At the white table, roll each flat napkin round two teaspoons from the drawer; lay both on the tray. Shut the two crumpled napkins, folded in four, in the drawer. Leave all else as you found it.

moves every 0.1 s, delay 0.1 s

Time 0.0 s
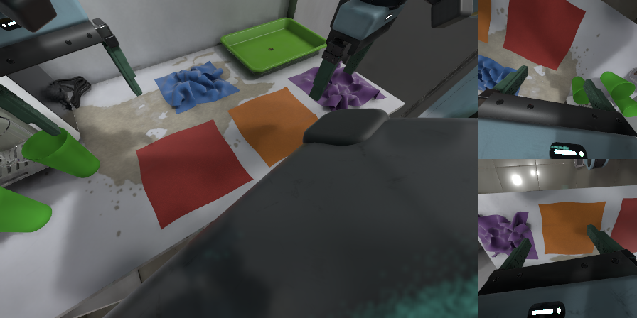C560 R549553325499600501426500433110e619531321 L450544298500600500425500434110e411517237 E458560

hold
E508501
E527502
E556504
E587506
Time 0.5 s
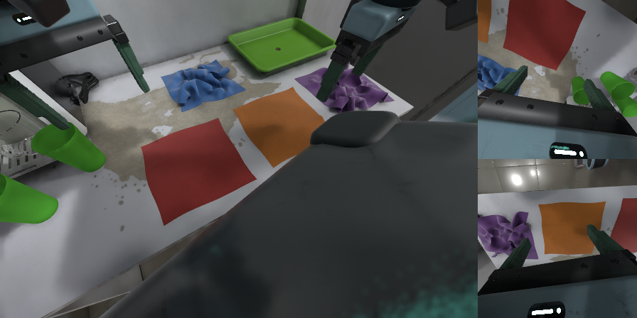C560 R558553320499600501419500441110e627531310 L457544302500600500419500442110e412517246 E464561

E615508
E637509
E650510
E656510
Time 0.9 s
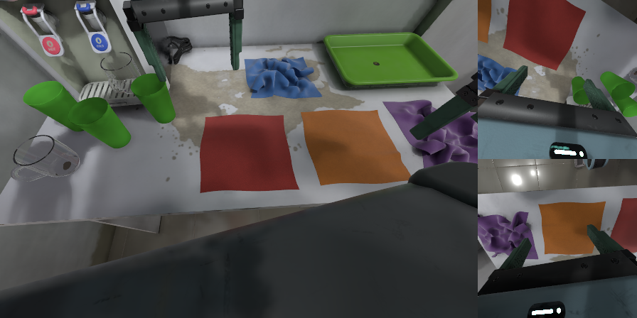C562 R596552278500600501400500492110e649530233 L500543317500600500400500493110e432517293 E496563

E651510
E638510
E617508
E589506
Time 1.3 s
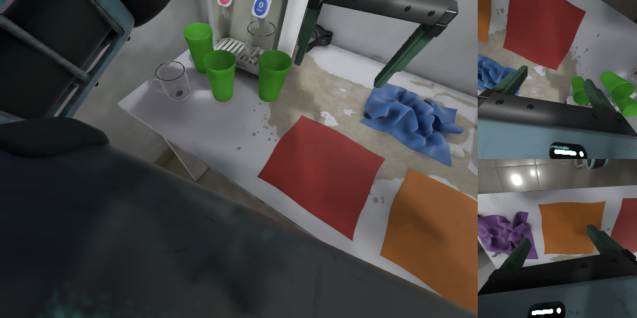C565 R604551216500600501415500552110e620529147 L549542303500600500415500553110e480516323 E532565

E556504
hold
hold
hold
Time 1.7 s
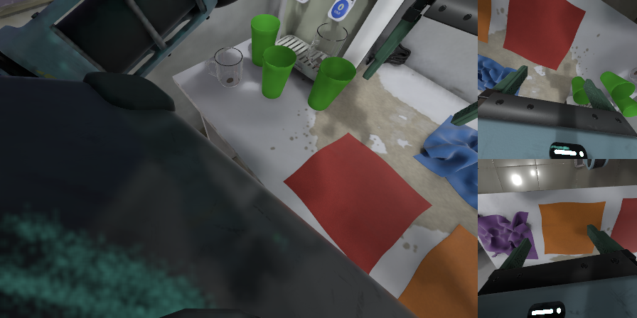C566 R599551197501600501426500568110e601529127 L562542293500600500427500569110e498516326 E543566

hold
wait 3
E510488
E534462
E565429
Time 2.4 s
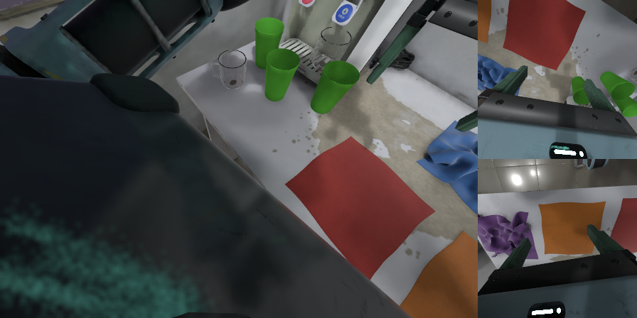C563 R597552191501600501430500571110e596530121 L564543289500600500431500572110e502517325 E546563

E591400
E604386
E601390
E581411
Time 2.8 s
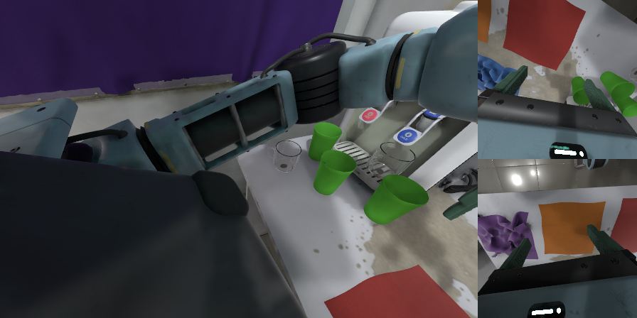C537 R572561150501600500464500593110e543539086 L581552252500600500465500594110e539526311 E570537

E550445
hold
hold
hold
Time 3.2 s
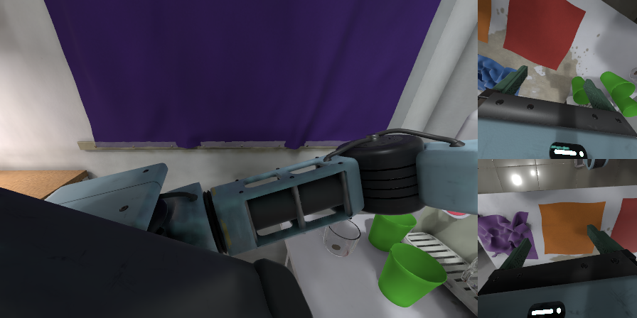C526 R558566138501600500481500598110e519544079 L584557237500600500482500598110e553530302 E579526

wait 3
E499500
E491500
E474500
E452500
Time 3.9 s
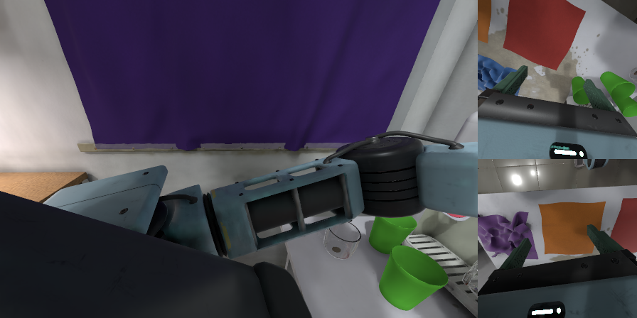C526 R561566140501600500477500597110e524544080 L584557240500600500478500598110e550530303 E577526

E428500
E405500
E384500
E365500
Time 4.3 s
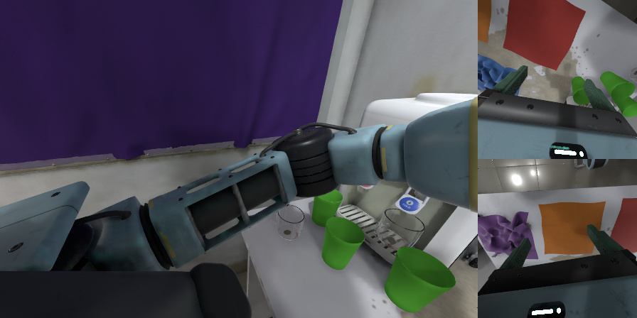C526 R588566167501600501443500582110e575544098 L573557269500600500444500583110e518530315 E556526

E349500
E336500
E327499
E322499
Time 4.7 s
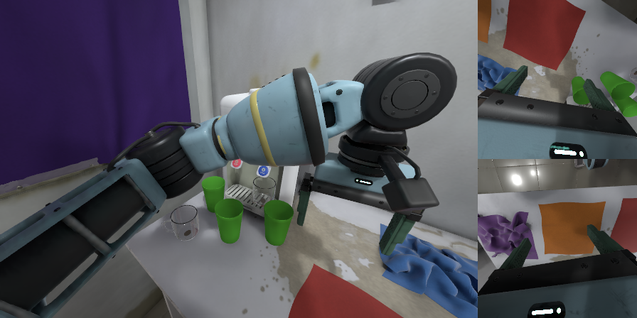C526 R605566236500600501403500526110e640544175 L528557304500600500404500527110e456530304 E516526

E320500
E323500
E328500
E337500
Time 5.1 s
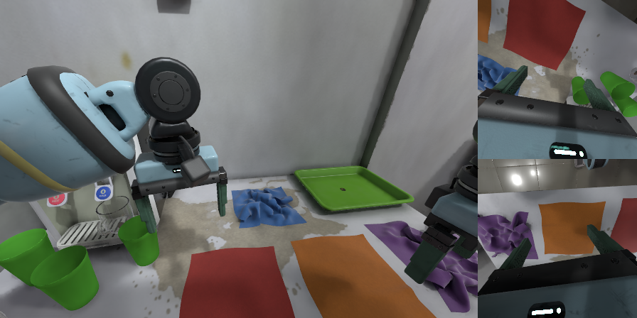C526 R567566306500600501413500450110e635544288 L465557299500600500413500451110e414530248 E471526

E350500
E367500
E386500
E407500
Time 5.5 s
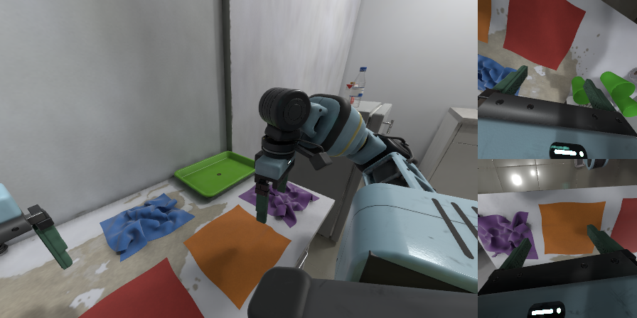C526 R508566329499600500458500409110e574544353 L429557264500600500457500410110e417530193 E435526

E430500
E455500
hold
hold
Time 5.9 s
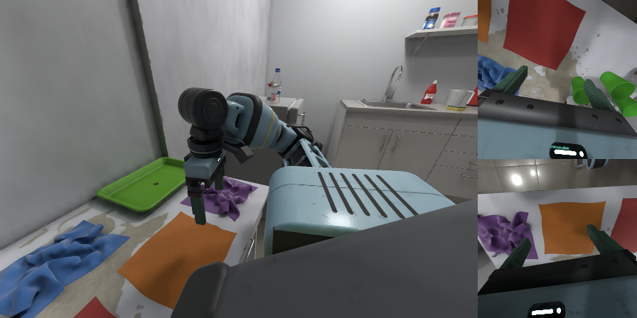C526 R483566327499600500482500402110e541544367 L422557245500600500481500402110e427530173 E421526

hold
hold
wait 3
E507502
E528508
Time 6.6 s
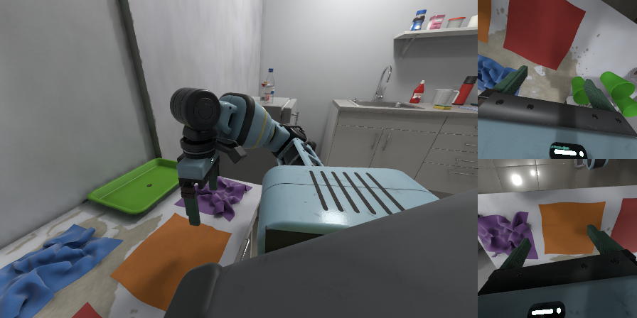C526 R482566327499600500482500402110e540544367 L422557244500600500481500402110e427530173 E421526

E559516
E592525
E619533
E636537
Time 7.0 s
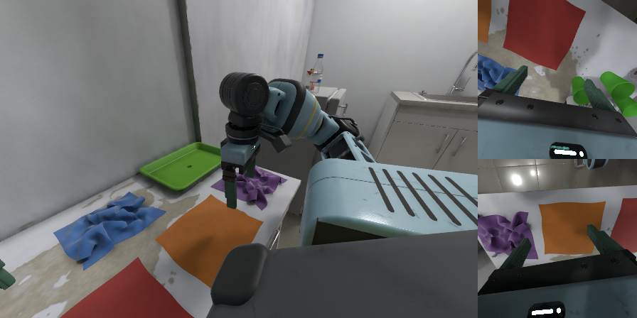C531 R517563328499600500451500413110e585541347 L433554271500600500450500414110e414528201 E440531

E641539
E632536
E612531
E580522
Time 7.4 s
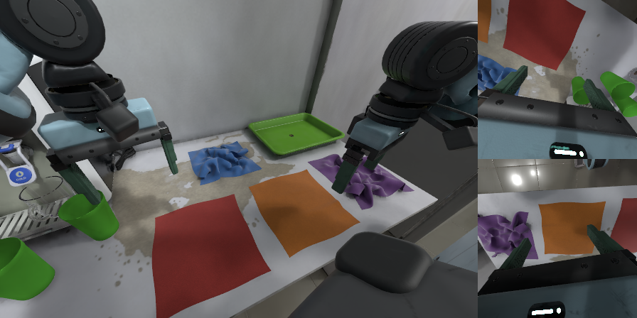C540 R572560305500600501411500455110e638538283 L469551304500600500410500456110e415524256 E474540

E546513
hold
hold
hold
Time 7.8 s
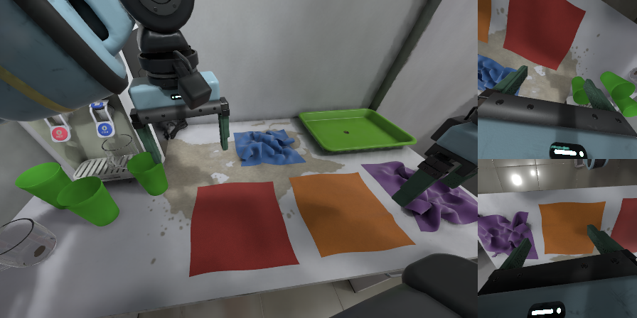C543 R583559293500600501405500470110e645537261 L481550308500600500404500471110e421523270 E483543

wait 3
B499500500
B494498498
B485496496
B475494494
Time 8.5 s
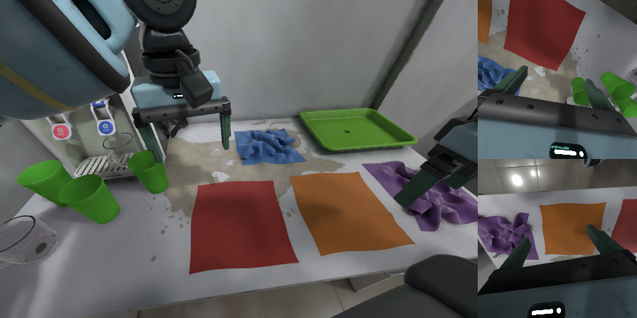C543 R583559293500600500405500470110e646536260 L482550308501600500404500471110e421523269 E483543

B465492492
B457490489
B451488487
B445487486
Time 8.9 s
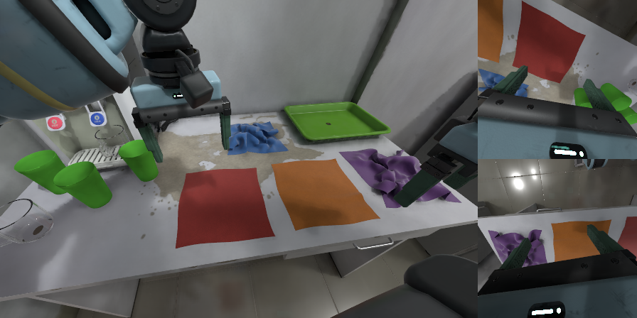C543 R583559293500600501405500470110e645536260 L482550308500600500404500471110e421523269 E483543

B441486486
B437485485
B435484484
B435485483
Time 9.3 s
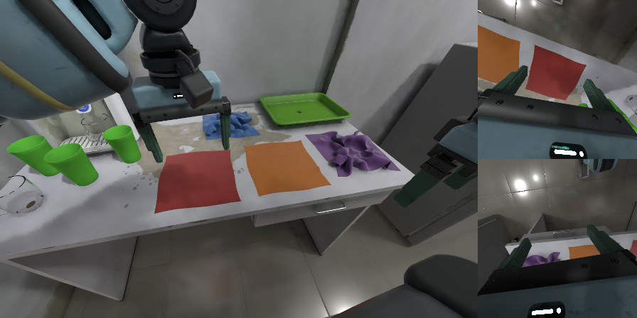C543 R583559293500600501405500470110e645537261 L482550308500600500404500471110e421523270 E483543

B436485483
B439486484
B443486486
B448487487
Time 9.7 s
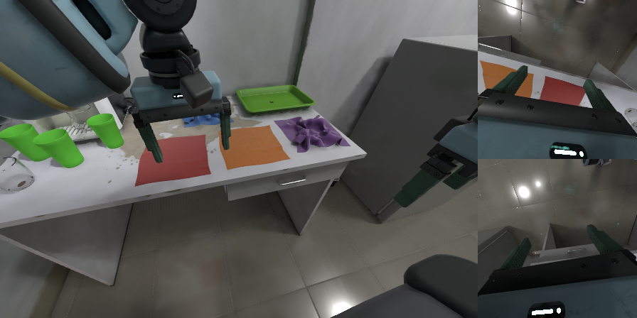C543 R583559293500600501405500470110e645537261 L482550308500600500404500471110e421523270 E483543

B454489489
B461491490
B470493492
B478495494
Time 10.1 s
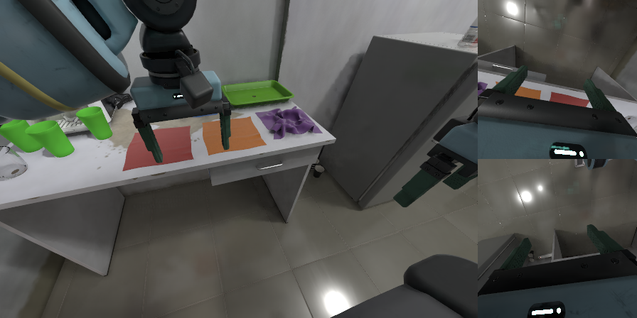C543 R583559293500600501405500470110e645537261 L482550309500600500404500471110e420523270 E483543

B488497497
hold
hold
hold
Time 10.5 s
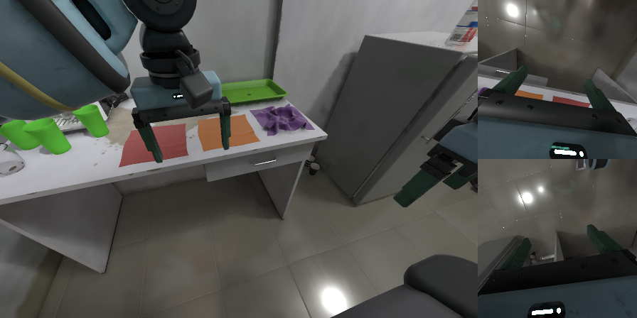C543 R583559293500600501405500470110e645537260 L482550308500600500404500471110e421523270 E483543

hold
hold
hold
hold
R498502502501501501460 L498500499
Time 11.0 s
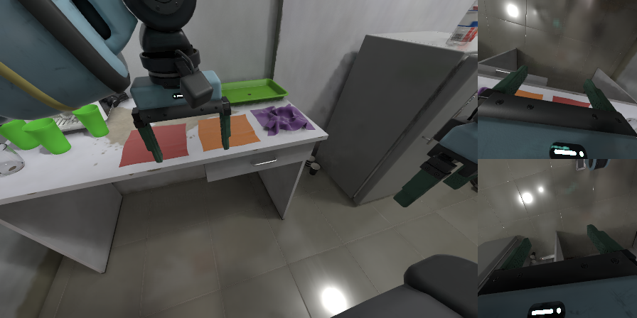C543 R583559293500600501405500470110e645537261 L482550308500600500404500471110e421523270 E483543

R496504504501502503460 L497500498e493495496
R494507506502504505460 L494501496e491492495
R491509509503506506460 L492501494e487493493
R488512512504507508467 L489502493e485493492
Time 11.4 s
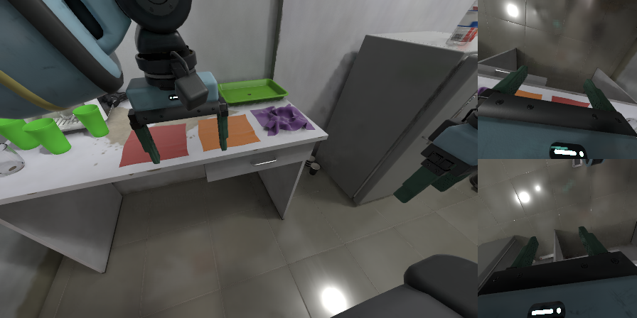C543 R581561295494600503403495474065e645540261 L480550307500600500404500471110e417521268 E483543

R486513513505508509500 L487502491e483491490
R485515515506509510500 L486502490e483489489
R485516516506510511500 L485501490e483488488
R484516516506510511500 L485502490e482493488
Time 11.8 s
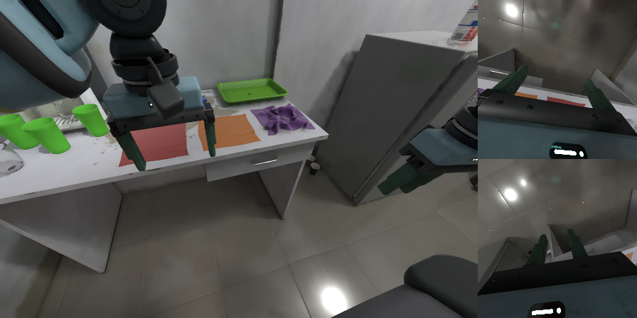C543 R575567302481597513402483486040e645548260 L474551303500600500404500471110e409516263 E483543

R484516517506510511500 L485503490
R484515517506510512500 L485502490
R485515517507510512500 L485502490
R485515516507510511500 L485502490
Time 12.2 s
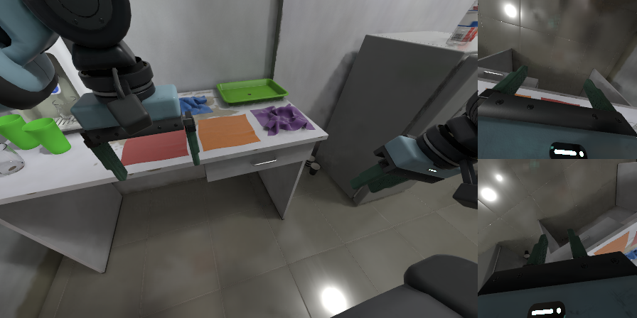C543 R568574309467591525406466499040e644559257 L467552299500600500404500471110e402517259 E483543

R485515516506510511500 L485502490
R485515517506510511500 L485502490
R485515517506509511500 L485503490
R485515517506510511500 L484503489
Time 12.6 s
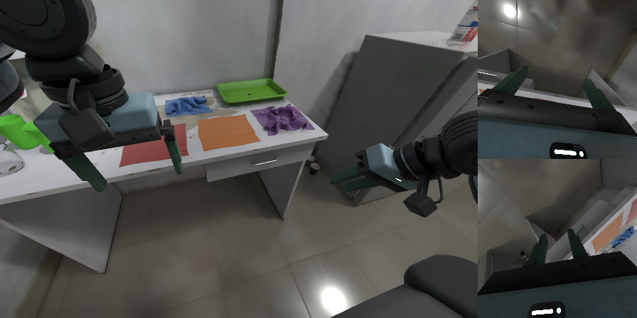C543 R561581317458582539413451509040e642569255 L460553294500600500404500471110e396518254 E483543

R485515517506510511500 L484502489e485495485
R486514516506510511500 L485502490e485489482
R487514517507510512500 L485502490
R486514517507510511500 L485502490
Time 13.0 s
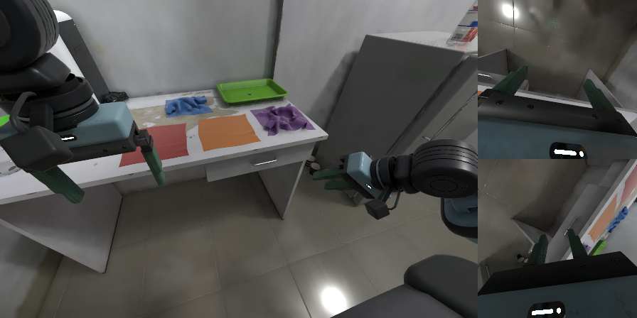C543 R554588324451570552425436516040e637581251 L453554289500600501404500471110e389516248 E483543

R486514517506510511500 L485502490
R486514517506510511500 L485502490
R487514516506510511500 L485503489
R487514517506510512500 L485503489
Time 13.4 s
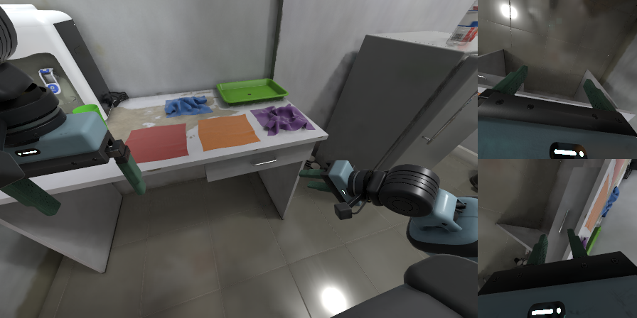C543 R548594332449556566440422520040e627596247 L447555285500600500404500471110e383519242 E483543

R487514517506510511500 L485502490
R487514517506510511500 L485502490
R488514516506510511500 L485502490
R488515516506510511500 L484502490
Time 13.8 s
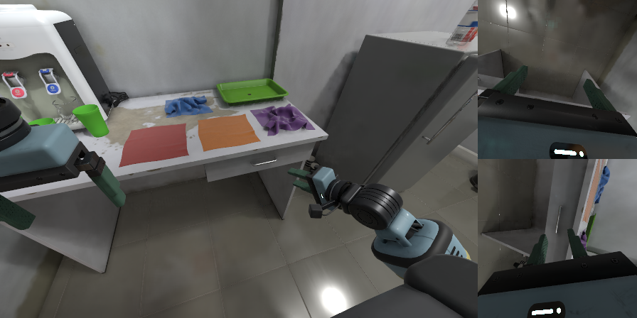C543 R543600339452541578458411520040e612610240 L440556280500600500404500471110e378521235 E483543

R488514516506510511500 L485502489e490500483
R487514516506511511500 L485503489
R488514515506511511500 L485503490
R489514515506510511500 L485502491
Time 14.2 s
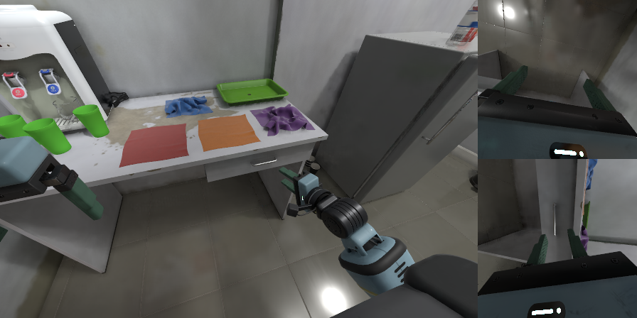C543 R537607347459526588477404517040e591620233 L433558276500600500404500471110e374522228 E483543

R490512514506509510500 L486502491
R492511512505508508500 L489502492
R494509509503506507500 L491501494
R495506507502504505500 L493501495
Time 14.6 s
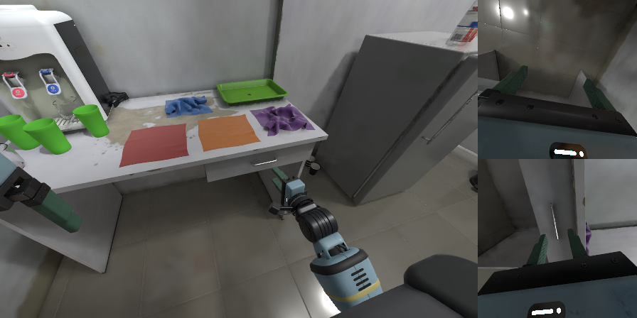C543 R533612352468513594492401511040e574623230 L428558272500600501404500471110e371524222 E483543

R496504504502503503500 L496501497
R498503502 L498500499
hold
L500500500
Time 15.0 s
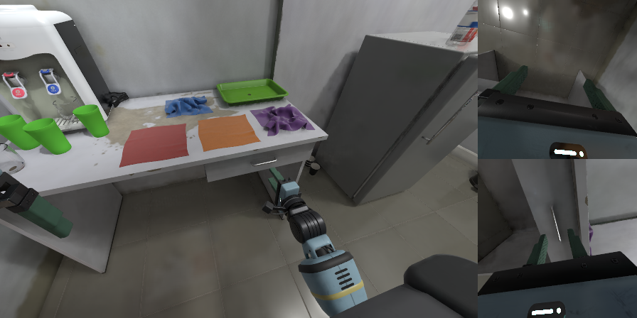C543 R532614354471510595497400509040e570623229 L426559271500600500404500471110e370524221 E483543

hold
R500500500500500500490
R499500504
R498501509
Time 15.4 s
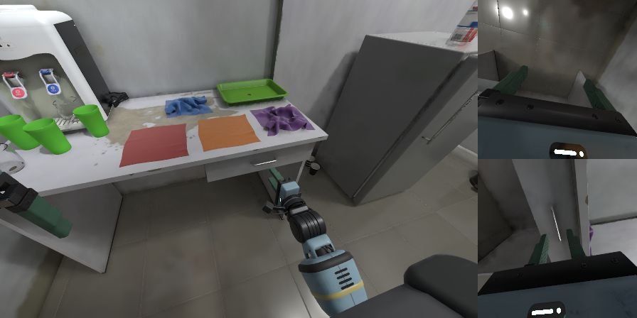C543 R531614355471510595497400509030e570623230 L426559271500600500404500471110e370524221 E483543

R497502514
R496502519
R495503523
R495504525
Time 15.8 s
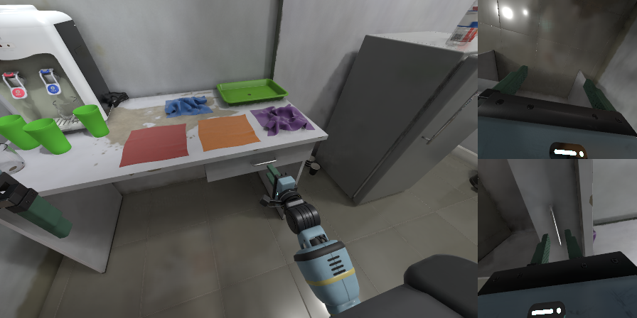C543 R530615363471510595497400509030e568623237 L426559271500600500404500471110e370524221 E483543

R495504523
R495503520
R496502515
R497501510
